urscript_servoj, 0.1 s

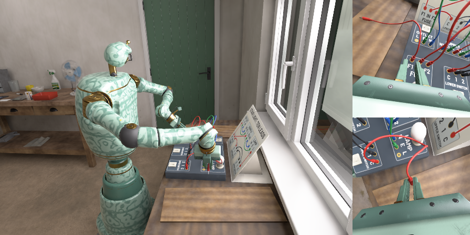R joints 85 42 -83 65 125 -91 141, 597 -279 135, 3 31 -95, 100 -5 1, 11. L joints 67 48 -98 134 38 -104 -47, 441 175 97, 74 2 -68, 7 -100 5, 19. Torso joints 315. Base. Camera 623 -1115 717, -17 91 -37, 98 16 -7
servoj([1.4915, 0.7320, -1.4505, 1.1407, 2.1892, -1.5945, 2.4528]) # right
rq_move(230) # right
servoj([1.1615, 0.8404, -1.7138, 2.3391, 0.6614, -1.8182, -0.8284]) # left
rq_move(210) # left
set_torso([0.315])
set_base([0.000, 0.000, 0.0000])

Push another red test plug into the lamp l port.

servoj([1.3032, 0.8389, -1.3181, 1.3204, 2.3056, -1.2701, 2.3556]) # right
rq_move(255) # right
servoj([1.2235, 0.8911, -1.5498, 2.4042, 1.1245, -1.9526, -0.5663]) # left
rq_move(196) # left
set_base([0.000, 0.000, 0.0005])
